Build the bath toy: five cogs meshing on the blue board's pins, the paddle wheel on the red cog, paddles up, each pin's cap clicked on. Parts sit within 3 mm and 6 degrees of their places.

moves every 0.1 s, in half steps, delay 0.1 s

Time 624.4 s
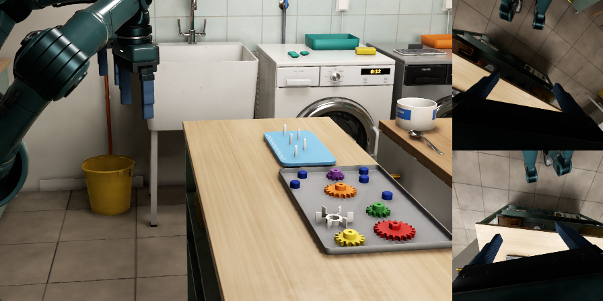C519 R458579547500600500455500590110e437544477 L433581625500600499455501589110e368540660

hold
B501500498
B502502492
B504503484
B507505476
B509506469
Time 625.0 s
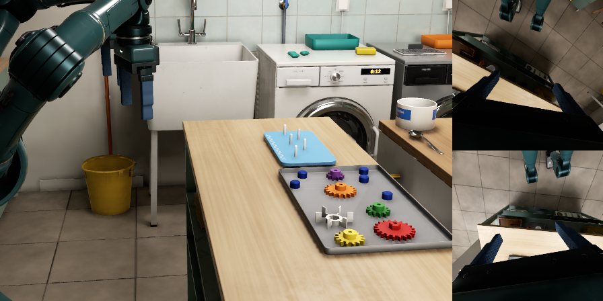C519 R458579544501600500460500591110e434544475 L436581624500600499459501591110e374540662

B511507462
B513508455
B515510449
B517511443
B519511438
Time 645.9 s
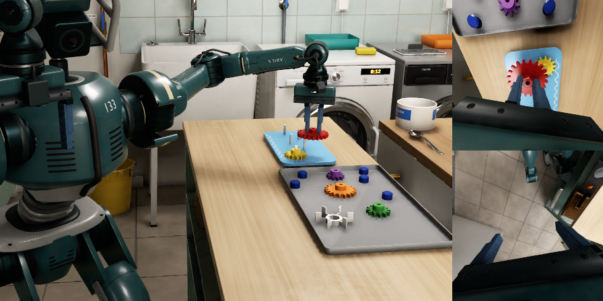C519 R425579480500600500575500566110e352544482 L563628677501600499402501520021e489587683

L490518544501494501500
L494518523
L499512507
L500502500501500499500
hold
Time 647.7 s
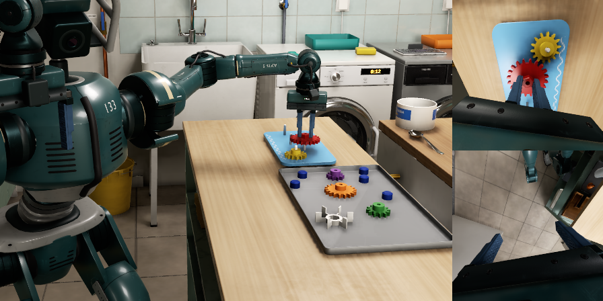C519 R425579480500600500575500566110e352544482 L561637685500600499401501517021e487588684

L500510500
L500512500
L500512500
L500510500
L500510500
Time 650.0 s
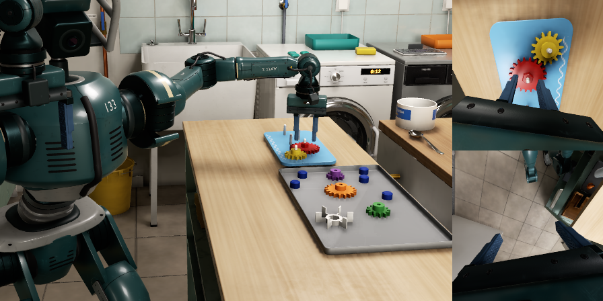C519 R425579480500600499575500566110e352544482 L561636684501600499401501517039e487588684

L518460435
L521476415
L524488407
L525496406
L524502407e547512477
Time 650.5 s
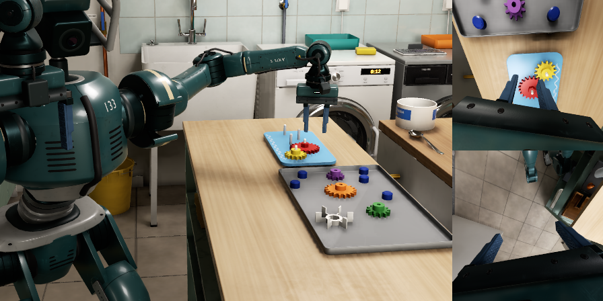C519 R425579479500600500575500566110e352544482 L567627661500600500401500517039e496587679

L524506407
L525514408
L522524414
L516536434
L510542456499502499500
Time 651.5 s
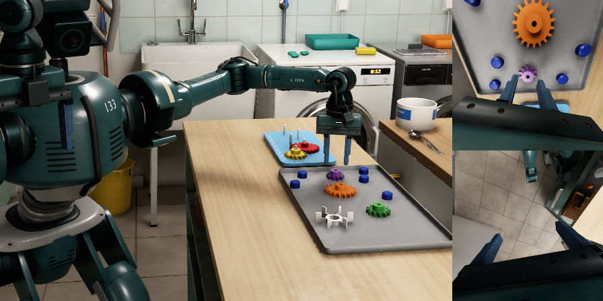C519 R425579480500600500575500566110e352544482 L574638635501600499402501518039e509590671

hold
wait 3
L500516500
L499532499
L499532499
L500522500500502500500
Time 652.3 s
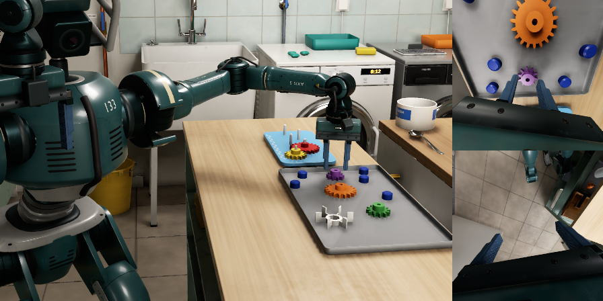C519 R425579480500600500575500566110e352544482 L574644635501600499402501518039e509590672

L500510500
hold
hold
L500500500500500500461
hold
hold
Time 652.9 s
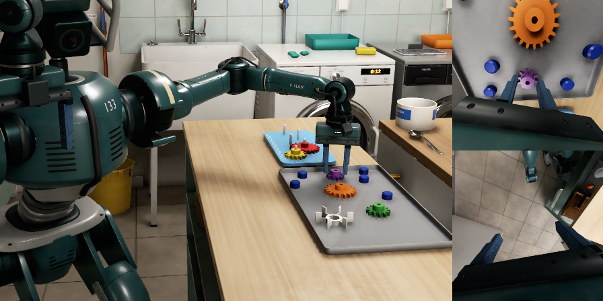C519 R425579479500600500575500566110e352544482 L574645635501600499402501518030e509590672

hold
hold
hold
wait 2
L500474500
L500446503
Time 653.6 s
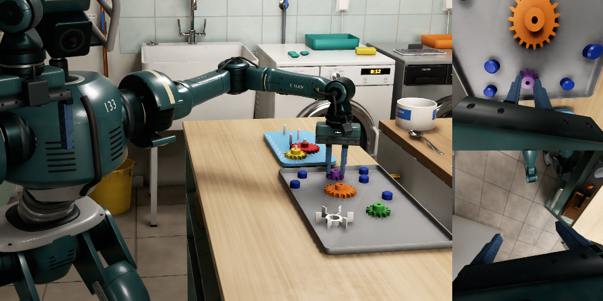C519 R425579480500600500575500566110e352544482 L574641635501600499402501518025e509589672

L496434516500496500500e497502503
L490438532501494501500e487504510
L481452558500494500500
L472468580500492500500
L469482592500492500500
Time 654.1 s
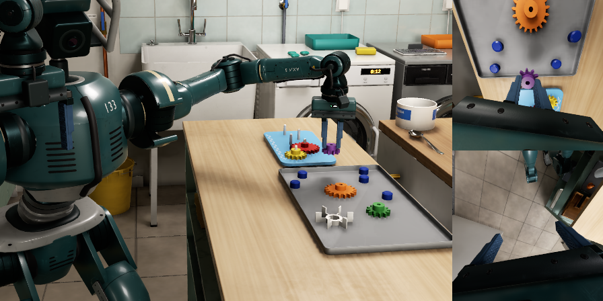C519 R425579479500600500575500566110e352544482 L570628647501600499401501513025e502588676

L469492592500492500500e446494530
L468498593501492501500e450500526
L469500594501492501500
L468500593500494500500
L468500593500494500500
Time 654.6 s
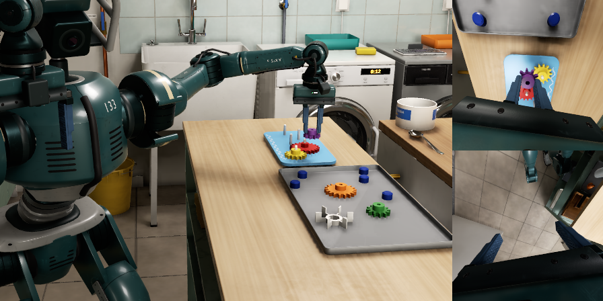C519 R425579480500600500575500566110e352544482 L561627673501600499400501506025e488587683

L468502593500492500500
L471506590500492500500e467500510
L474510576500494500500e474508508
L480514559503494500500
L485518539503496500500
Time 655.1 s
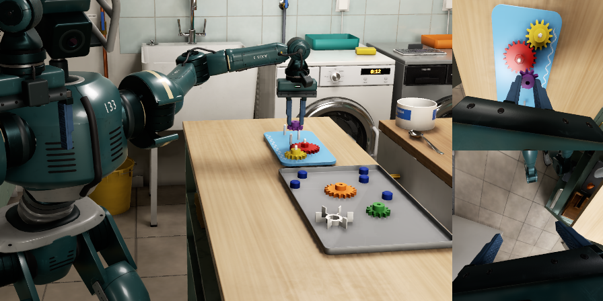C519 R425579480500600499575500566110e352544482 L553630695501600499400501500025e480587686

L494518520500498500500
L499510507
hold
hold
L500500500
hold
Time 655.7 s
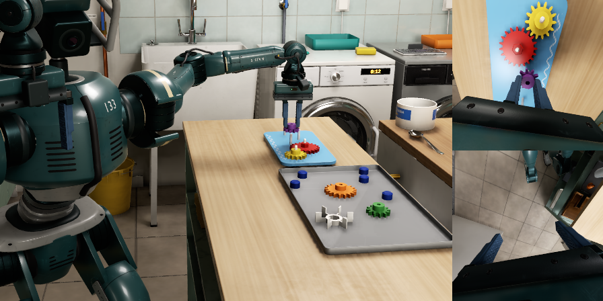C519 R425579479500600500575500566110e352544482 L552632697501600499400501499025e479588686

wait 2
L500502500
L500506500500498500500
L500510500
L500510500
L500510500
L500510500
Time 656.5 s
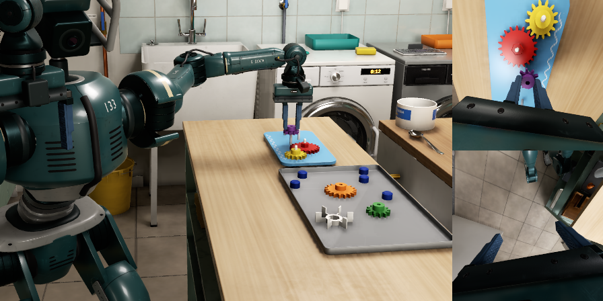C519 R425579480500600500575500566110e352544482 L552635697501600499400501498025e479588686

L500512500
L500512500
L500510500
L500510500
L500510500
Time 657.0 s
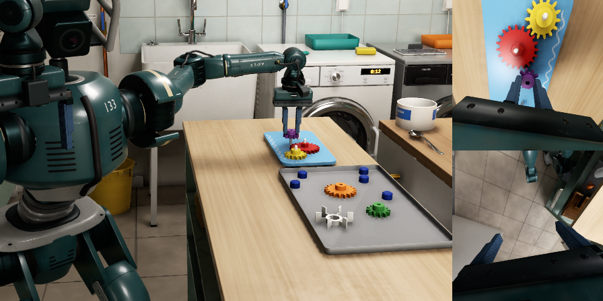C519 R425579480500600500575500566110e352544482 L552638697501600499400501498025e479589686

L500512500
L500512500
L500510500
L500510500
L500510500
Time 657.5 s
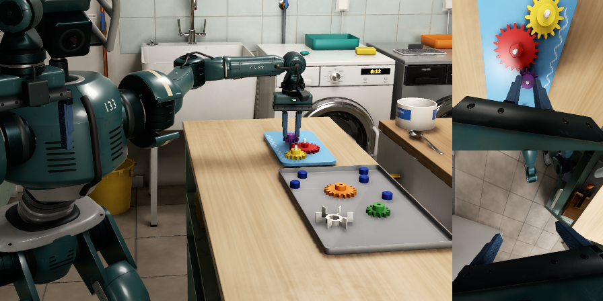C519 R425579480500600500575500566110e352544482 L552641697501600499400501498025e478590686

L500510500
L500510500
L500508500
hold
hold
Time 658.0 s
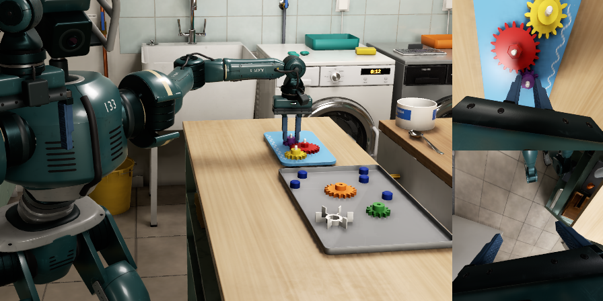C519 R425579479500600500575500566110e352544482 L552643697501600499400501498025e478590687

L500502500500500500514
hold
hold
hold
hold
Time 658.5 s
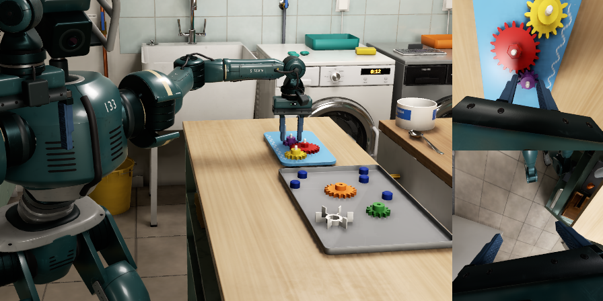C519 R425579479500600500575500566110e352544482 L552643697501600499400501498039e478590687

hold
L501472499e501496499
L501446496e507492499
L504438479
L509444458
L516460431
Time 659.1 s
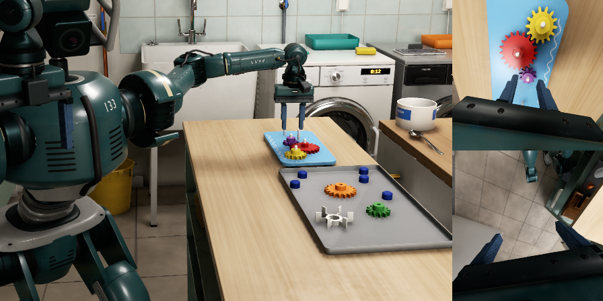C519 R425579480500600499575500566110e352544482 L553631693501600499400501498039e480587686

L522476411
L524488401
L522496400e534504489
L522500400e540506486
L522500400e547504482
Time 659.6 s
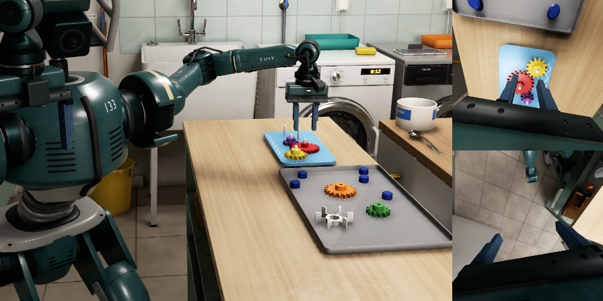C519 R425579479500600500575500566110e352544482 L560627666501600500400501498039e488586683

L522502400e550506479
L522502400e554508475
L522500400e555508471
L522500400e558508465
L522502400e561512460
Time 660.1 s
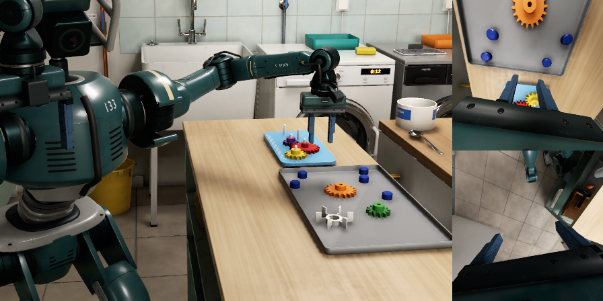C519 R425579479500600499575500566110e352544482 L566627638501600500400501498039e503588676

L522506400e564520454
L522512403
L521522407
L516536428
L510544451
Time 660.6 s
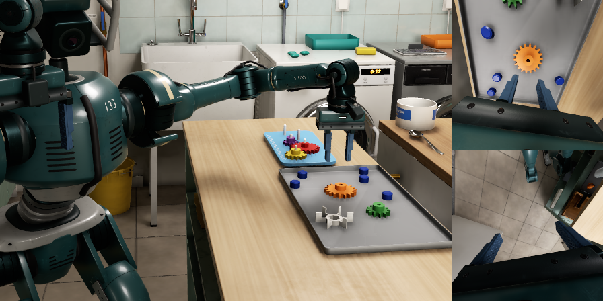C519 R425579479500600500575500566110e352544482 L572633612500600500400500498039e518593663

L506538475
L502526490
L500514500
hold
hold
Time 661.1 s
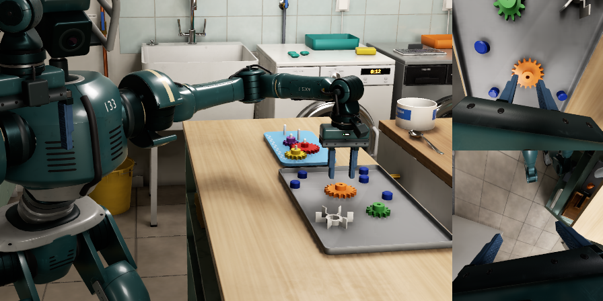C519 R425579480500600500575500566110e352544482 L573638610501600499400501498039e520594662

hold
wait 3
L500518500500502500500
L500534500
L500532500
L500522500
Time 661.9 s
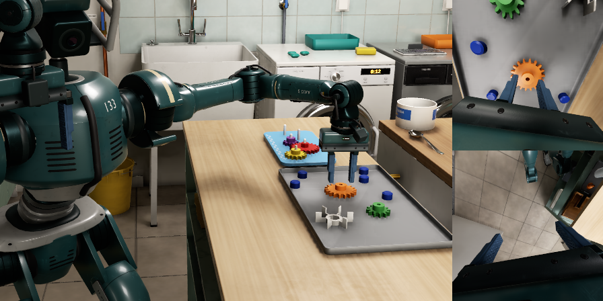C519 R425579480500600500575500566110e352544482 L573643610501600499400501499039e519594662

L500512500
hold
hold
L500498500500500500461
hold
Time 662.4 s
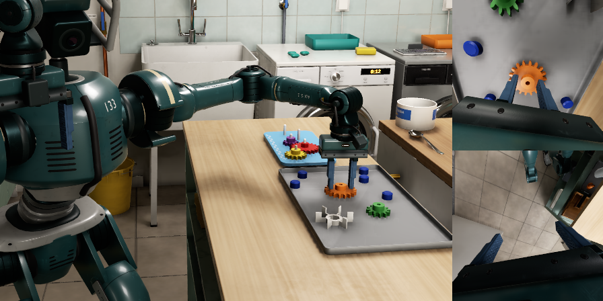C519 R425579479500600500575500566110e352544482 L573645610501600499400501499035e519594662

hold
hold
hold
hold
L500474500
L500446503
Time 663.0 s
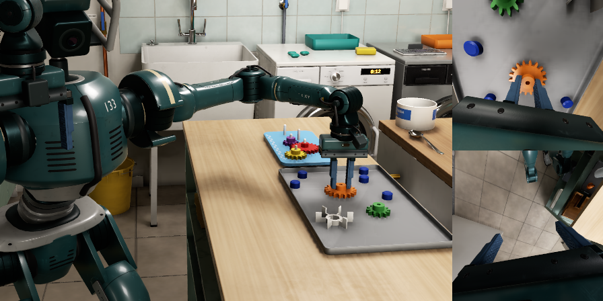C519 R425579480500600500575500566110e352544482 L573644610500600500400500499025e519593662

L498432518
L495434541
L491450573500498500500
L488470599
L487486607499498501500
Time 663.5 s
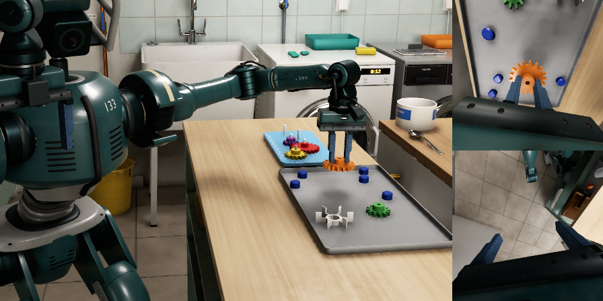C519 R425579479500600500575500566110e352544482 L571628625501600499400501498025e512590669

L487494610e444488543
L487498610501498501500e449492536
L487498610e446492533
L486500612501498499500e452488528
L485500610e456492524
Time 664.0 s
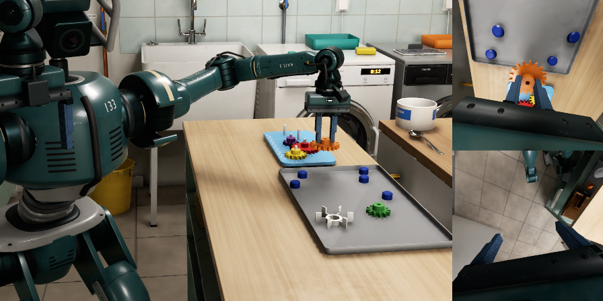C519 R425579480500600500575500566110e352544482 L567627653500600499400500497025e497587679

L486498609500498500500e464496518
L486500609e472498514
L487500610503498500500
L487500610503498500500
L486502609
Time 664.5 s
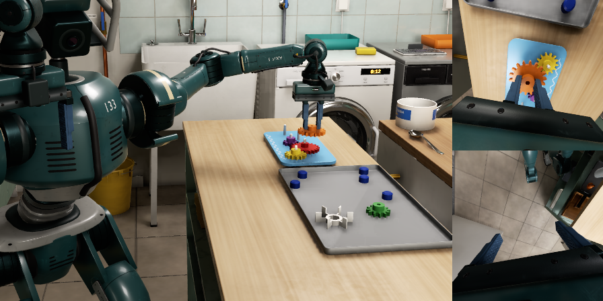C519 R425579480500600500575500566110e352544482 L563627683501600499400501495025e490586683

L486504606500498500500
L489510592
L491516571
L495518544503498500500
L497518523e500512500
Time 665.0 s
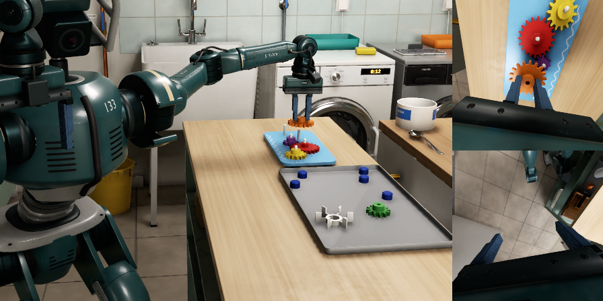C519 R425579480500600500575500566110e352544482 L560631708501600499400501493025e491586682

L500512508
hold
hold
hold
hold
hold
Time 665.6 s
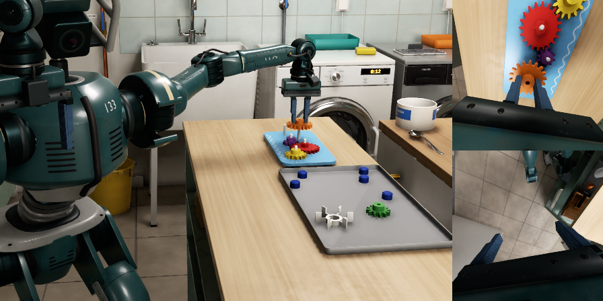C519 R425579480500600500575500566110e352544482 L560632710501600499400501493025e491587682

hold
L500502500
L499504499
L499508499
L500510500
L500510500
L500510500
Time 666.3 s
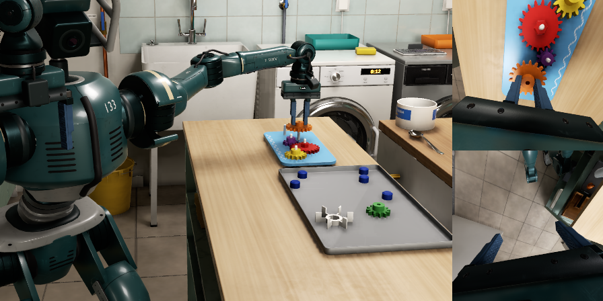C519 R425579480500600500575500566110e352544482 L560635709501600499400501493025e491588682

L500510500
L500512500
L500512500
L500510500
L500510500
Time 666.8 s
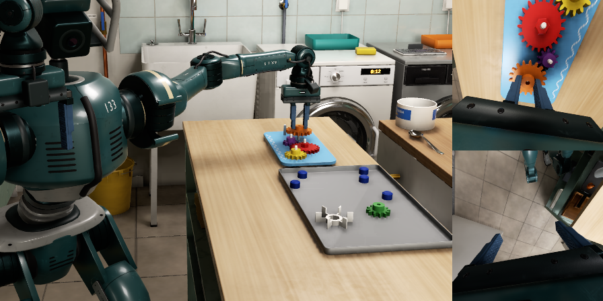C519 R425579480500600500575500566110e352544482 L560638710501600499400501493025e490589683

L500510500
L500510500
L500510500
L500510500
L500510500500502500500
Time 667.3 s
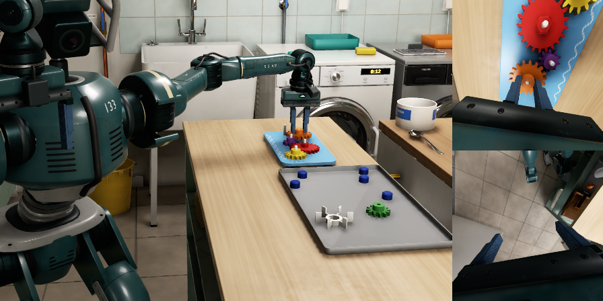C519 R425579480500600500575500566110e352544482 L560641709501600499400501493025e490590683

L500512500
L500510500
L500506500
hold
hold
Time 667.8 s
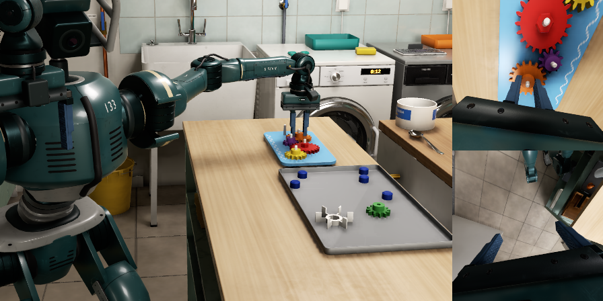C519 R425579479500600500575500566110e352544482 L560643710501600499400501493025e490590683

L500500500500500500513
hold
hold
hold
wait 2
L501474499
